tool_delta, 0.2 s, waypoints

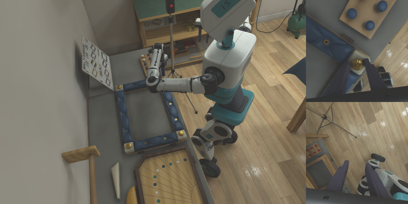R 274 1065 1460, -1 100 0, 92 1 -39, 44. L -57 1182 1229, 0 100 0, 57 0 82, 40. Base. Camera 1242, -8 76 64, 99 10 0

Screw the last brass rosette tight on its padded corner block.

R500500500 L500500500500500461500 B500500500
